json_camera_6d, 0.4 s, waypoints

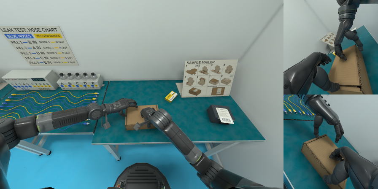R 25 163 638, -1 66 75, -38 -70 60, 62, tips 14 9 125, 21 85 126, 4 88 126, -13 89 121, -27 89 109. L -73 105 663, 41 41 82, -76 65 5, 78, tips 15 -1 124, 21 -94 125, 4 -94 125, -13 -95 122, -28 -96 107. Base. Head 0 47. Camera 677, 0 -67 -74
{"right": {"position": [0.025, 0.163, 0.638], "rotation": [-0.925, 0.279, -0.257, -0.379, -0.701, 0.603], "gripper": 0.062, "thumb": [0.014, 0.009, 0.125], "index": [0.021, 0.085, 0.126], "middle": [0.004, 0.088, 0.126], "ring": [-0.013, 0.089, 0.121], "little": [-0.027, 0.089, 0.109]}, "left": {"position": [-0.073, 0.105, 0.663], "rotation": [0.511, 0.638, -0.576, -0.756, 0.652, 0.052], "gripper": 0.078, "thumb": [0.015, -0.001, 0.124], "index": [0.021, -0.094, 0.125], "middle": [0.004, -0.094, 0.125], "ring": [-0.013, -0.095, 0.122], "little": [-0.028, -0.096, 0.107]}, "base": [0.000, 0.000, 0.000], "head": [-0.001, 0.820]}

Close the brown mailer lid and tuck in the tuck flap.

{"right": {"position": [0.034, 0.156, 0.617], "rotation": [-0.922, 0.280, -0.268, -0.386, -0.727, 0.568], "gripper": 0.066, "thumb": [0.015, 0.005, 0.125], "index": [0.021, 0.088, 0.126], "middle": [0.005, 0.085, 0.125], "ring": [-0.013, 0.088, 0.121], "little": [-0.027, 0.090, 0.109]}, "left": {"position": [-0.094, 0.098, 0.647], "rotation": [0.522, 0.632, -0.573, -0.762, 0.647, 0.020], "gripper": 0.087, "thumb": [0.016, 0.007, 0.123], "index": [0.021, -0.093, 0.126], "middle": [0.004, -0.094, 0.125], "ring": [-0.013, -0.095, 0.122], "little": [-0.028, -0.096, 0.107]}, "base": [0.000, 0.000, 0.000], "head": [-0.001, 0.820]}
